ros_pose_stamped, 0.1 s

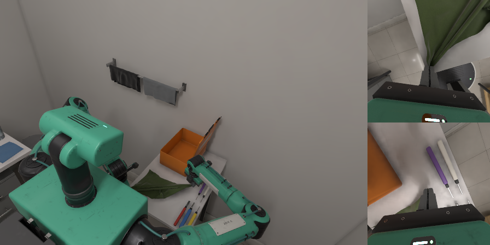R 598 -136 43, 14 1 -99, -30 -95 -6, 2. L 365 159 36, 16 0 -99, -46 -89 -8, 2. Base. Camera -135 -372 1063, 72 34 -61, 49 -86 10
right_pose: {position: {x: 0.5982, y: -0.1356, z: 0.0430}, orientation: {x: -0.985, y: 0.154, z: -0.069, w: 0.017}}
right_gripper: {position: 0.0018}
left_pose: {position: {x: 0.3649, y: 0.1595, z: 0.0364}, orientation: {x: -0.968, y: 0.238, z: -0.080, w: 0.020}}
left_gripper: {position: 0.0022}
base: {forward: 0.0000, left: 0.0000, turn_left: 0.000}

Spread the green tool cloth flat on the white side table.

right_pose: {position: {x: 0.6003, y: -0.1394, z: 0.0424}, orientation: {x: -0.985, y: 0.159, z: -0.072, w: 0.015}}
right_gripper: {position: 0.0029}
left_pose: {position: {x: 0.3626, y: 0.1630, z: 0.0355}, orientation: {x: -0.965, y: 0.250, z: -0.079, w: 0.023}}
left_gripper: {position: 0.0030}
base: {forward: 0.0000, left: -0.0002, turn_left: 0.000}
